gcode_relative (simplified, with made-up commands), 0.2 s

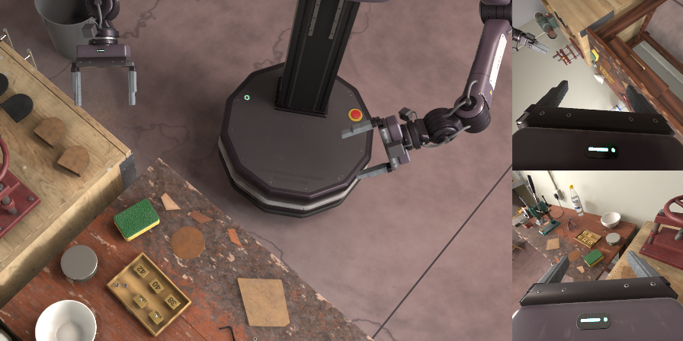R 412 -481 1032, 87 17 -46, 13 -98 -12, 110. L 403 94 941, 34 -87 -35, 45 48 -76, 110. Camera 1192 -141 2556, -40 1 -92, -14 99 7

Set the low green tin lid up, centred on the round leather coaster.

T1 G91 G1 X37.6 Y-1.5 Z-2.9 A-0.7 B2.7 C-2.6 S110.0
T2 G91 G1 X-0.1 Y0.5 Z0.0 A9.7 B-19.4 C-9.5 S110.0
